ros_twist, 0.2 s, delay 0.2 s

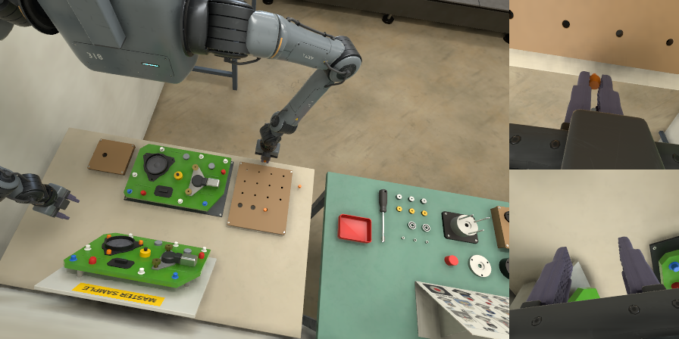R 370 -286 152, 0 0 -100, -99 15 1, 54. L -2 377 38, 0 0 -100, -3 -100 0, 12. Base. Camera 540 354 1135, -40 -1 -92, -15 99 5

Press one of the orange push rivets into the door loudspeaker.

right_twist: {linear: {x: 0.000, y: 0.000, z: 0.000}, angular: {x: 0.00, y: 0.00, z: 0.00}}
right_gripper: {position: 0.054}
left_twist: {linear: {x: 0.041, y: -0.212, z: 0.072}, angular: {x: 0.00, y: 0.00, z: -0.43}}
left_gripper: {position: 0.000}
cmd_vel: {linear: {x: 0.000, y: 0.000}, angular: {z: 0.00}}
